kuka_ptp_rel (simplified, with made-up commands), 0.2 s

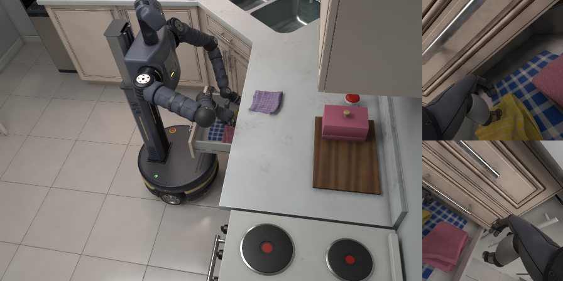R joints 85 23 -128 127 -158 83 -55, 405 -71 692, 7 0 -100, 100 1 7, 44, tips 15 17 125, 24 76 126, 6 76 125, -10 40 66, -22 40 59. L joints 32 40 -91 86 -28 -50 110, 480 200 488, 26 0 -96, -96 0 -26, 36, tips 15 -21 124, 23 -72 125, 6 -72 125, -10 -41 66, -21 -39 60. Torso joints 572. Base. Camera 765 -1379 2196, -22 60 -77, 97 21 -11

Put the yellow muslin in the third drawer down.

R: GRIP(43.8)
L: PTP_REL {A1 0.04, A2 0.99, A3 0.32, A4 2.21, A5 0.09, A6 -1.16, A7 -0.72}
